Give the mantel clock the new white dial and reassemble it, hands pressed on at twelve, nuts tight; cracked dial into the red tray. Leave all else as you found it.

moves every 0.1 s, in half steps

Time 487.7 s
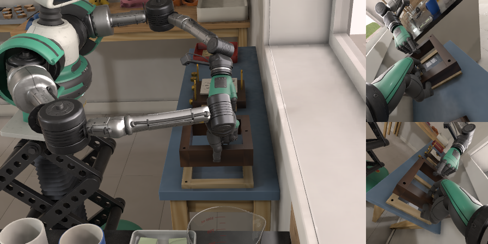C528 R511654493501599510507490599010t517528607i518563609m506544563r490541557l478541552e430611458 L514653532500599488508512599010t517471607i518437608m507455563r490459557l478459551e474599632

R508464603501500502500r500502499l500501499e520492512 L509462602e491486589
R508466606e526494515 L511466603498502501500e484490584
R508466606e529494520 L511466603r500499499e479490580
R506466604e532492523 L507466601e476492577
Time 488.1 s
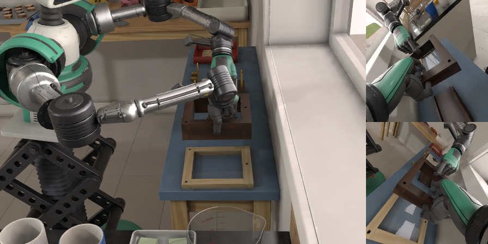C528 R513648515500600510507490599010t518528608i518563609m506545563r490543556l478542551e436609461 L516646553500599488508512599010t517471607i518437608m507455563r490458556l478459551e471596650

R505468603e535490526 L507466601e472494573
R506468604e536490530 L508466603e473496567
R508468606502502499500e538490536 L511468603498502501500e469498563
R508474606e539490540 L508472603e471500558
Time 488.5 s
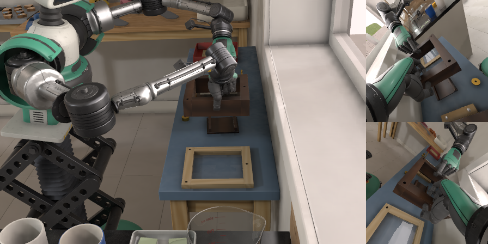C528 R515642537500600509507491599010t518528608i518563609m506545563r490543556l478542551e444607468 L518640575500599488509512599010t517471607i518437608m507455563r490457556l478459551e466595664

R508480606e540490545 L508478603e468502555
R508490606e542494551 L506488604e467506551
R509494607e542494556 L509492607e467508548
R509498607e540496560 L509496607e468508543
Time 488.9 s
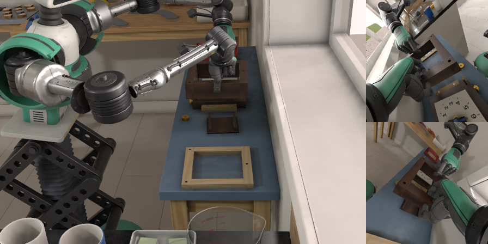C528 R517639559501600509508491599010t518528608i518563609m506545563r490543556l478542551e453604478 L520637597500599488509512599010t517471607i518437608m507455563r490457556l478459551e458596675

R507500609e538496564 L508498606e468508537
R509498607e538494570 L508498606e472508532
R509498607e534494575 L508498606e473508527
R509498607e530496579 L508498606e478506521
